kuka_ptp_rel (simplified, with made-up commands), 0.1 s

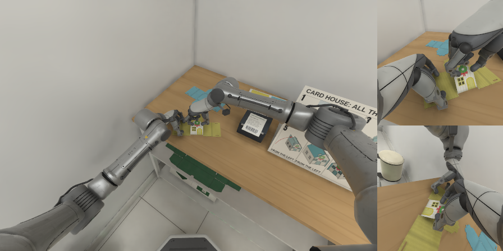R joints 54 36 -63 88 85 -55 -35, 635 -53 838, -1 -1 -100, 6 100 -1, 18, tips 16 27 122, 17 74 124, 7 47 80, -11 44 71. L joints 24 16 -35 93 26 -54 50, 647 12 807, -6 -54 -84, -100 9 1, 29, tips 15 -19 122, 16 -82 123, 7 -47 80, -11 -43 71. Torso joints 775. Base. Head -1 51. Camera 128 -2 1468, 62 -1 -78, -2 -100 0

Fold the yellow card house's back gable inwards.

R: PTP_REL {A1 -0.19, A2 -0.67, A3 -0.02, A4 -1.52, A5 0.26, A6 0.21, A7 -1.22}
R: GRIP(17.3)
L: GRIP(39.0)
